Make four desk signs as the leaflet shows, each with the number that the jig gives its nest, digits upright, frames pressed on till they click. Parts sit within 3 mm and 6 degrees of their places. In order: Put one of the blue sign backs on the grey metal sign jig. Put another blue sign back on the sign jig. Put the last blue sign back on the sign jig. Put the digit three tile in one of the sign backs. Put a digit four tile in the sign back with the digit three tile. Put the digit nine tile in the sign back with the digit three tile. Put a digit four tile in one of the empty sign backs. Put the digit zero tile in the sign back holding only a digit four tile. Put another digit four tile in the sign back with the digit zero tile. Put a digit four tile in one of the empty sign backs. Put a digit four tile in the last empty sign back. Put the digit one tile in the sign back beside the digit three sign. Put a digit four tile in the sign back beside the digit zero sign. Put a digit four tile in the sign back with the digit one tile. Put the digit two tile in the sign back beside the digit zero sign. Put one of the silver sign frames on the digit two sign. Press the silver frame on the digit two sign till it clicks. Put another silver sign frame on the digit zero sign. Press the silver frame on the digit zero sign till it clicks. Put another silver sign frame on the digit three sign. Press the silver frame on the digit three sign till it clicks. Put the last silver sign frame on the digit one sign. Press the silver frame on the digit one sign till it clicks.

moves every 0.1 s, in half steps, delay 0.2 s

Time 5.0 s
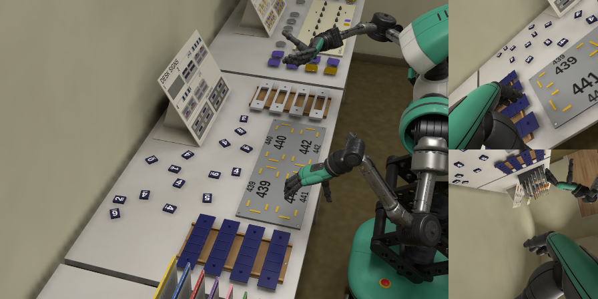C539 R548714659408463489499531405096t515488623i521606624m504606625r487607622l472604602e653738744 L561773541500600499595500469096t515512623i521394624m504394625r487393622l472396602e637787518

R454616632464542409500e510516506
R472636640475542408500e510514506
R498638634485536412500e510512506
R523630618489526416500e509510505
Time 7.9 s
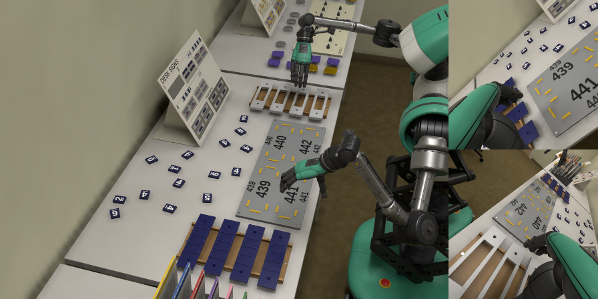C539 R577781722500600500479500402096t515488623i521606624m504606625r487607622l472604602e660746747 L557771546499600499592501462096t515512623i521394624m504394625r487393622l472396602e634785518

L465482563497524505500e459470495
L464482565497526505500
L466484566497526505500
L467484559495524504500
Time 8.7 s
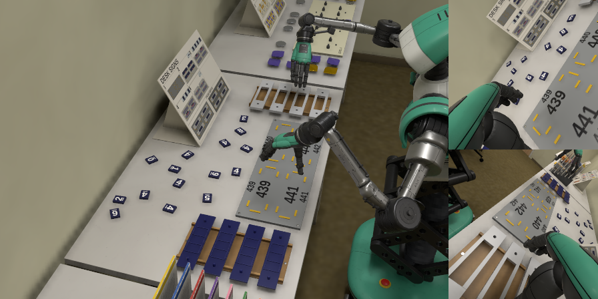C539 R577781722500600500479500402096t515488623i521606624m504606625r487607622l472604602e660746747 L544765568494600493576500435096t515512623i521394624m504394625r487393622l472396602e618770516

L471502502493506501500e498436483
L472508484494500499500e505438482
L471510466497496498500e512438482
L474512449497492498500e520442481
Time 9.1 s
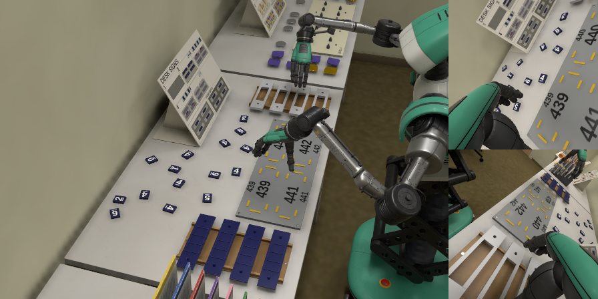C539 R577781722500600500479500402096t515488623i521606624m504606625r487607622l472604602e660746747 L538766571494599488571496430096t515512623i521394624m504394625r487393622l472396602e615757513

L476514432498486499500e531446478
L480514420500482500500e538454478
L486514410503480499500e541460479
L492516404503478499500e542466482
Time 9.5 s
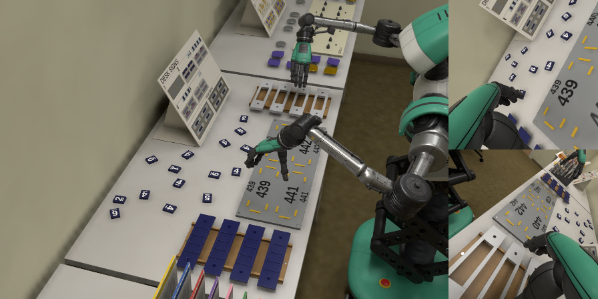C539 R577781722500600500479500402096t515488623i521606624m504606625r487607622l472604602e660746747 L533768560497599485576493435096t515512623i521394624m504394625r487393622l472396602e618746510

Re498502499 L496518400504476500500e544474483
L502520398506474501500e545484481
L505518397509474500500e547490485
L513528399509476500500e542494487
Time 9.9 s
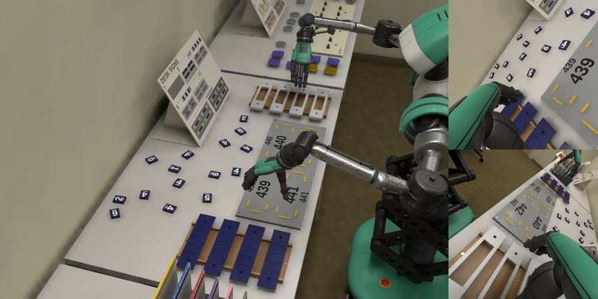C539 R577781722500600500479500402096t515488623i521606624m504606625r487607622l472604602e660746747 L531772542499599488584494447096t515512623i521394624m504394625r487393622l472396602e626739506

L514526416509478500500e535498490
L516522426508480502500e537502491
L517522436506482501500e529504493
L516520447506486501500e524506495
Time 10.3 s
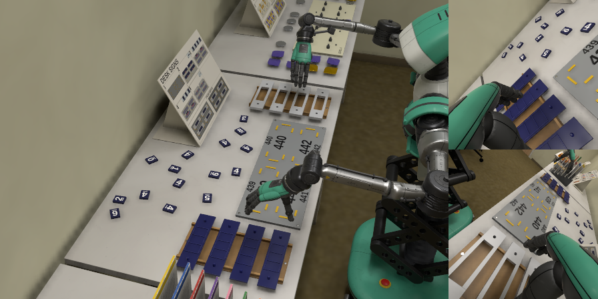C539 R577780722500600500479500402096t515488623i521606624m504606625r487607622l472604602e660746747 L533776523500600495592498462096t515512623i521394624m504394625r487393622l472396602e635738503

L511514460506488501500
L508510473504492500500
L506506485
hold
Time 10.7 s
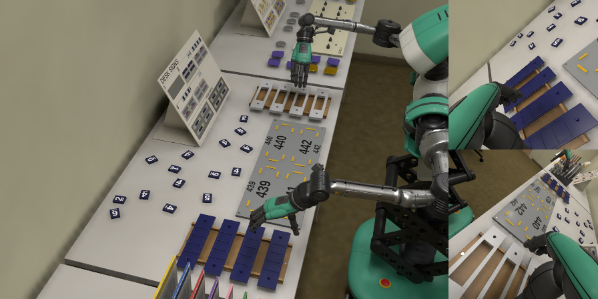C539 R577781722500600500479500402096t515488623i521606624m504606625r487607622l472604602e660746747 L535780514500600500596500471096t515512623i521394624m504394625r487393622l472396602e640739502

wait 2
Rm500498500
Ri498500500m500481499r500489501l500498501
Ri496500500m500456485r500458494l502476507
Ri495500500m502445462r502437467l506446496
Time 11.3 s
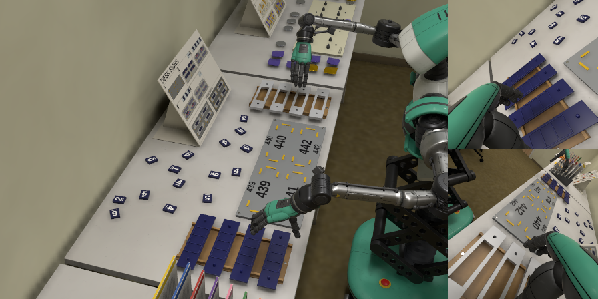C539 R577781722500600500479500402096t515488623i521606624m504605625r487606622l472604602e660746747 L536781512500600500596500472096t515512623i521394624m504394625r487393622l472396602e641739502

Rm502460457r503450448l507440468
Ri498500500m502484470l505463455
Rm501496488l501490466
Rm500499494l500500486
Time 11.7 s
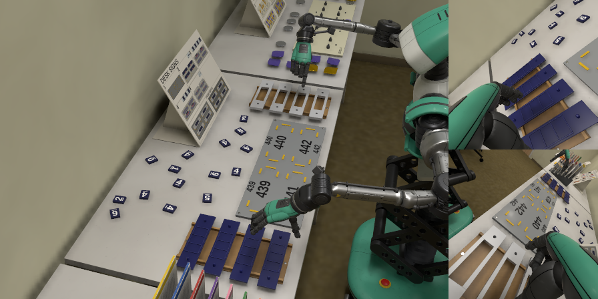C539 R577781722500600500479500402072t515488623i516604624m506545585r490540580l478541585e660746747 L536781512500600500596500472096t515512623i521394624m504394625r487393622l472396602e641739502

Rm500500495r500501495l500501494
Lm500502500
Li498500500m500519499r500511501l500502501
Li496500500m500544485r500542494l502524507
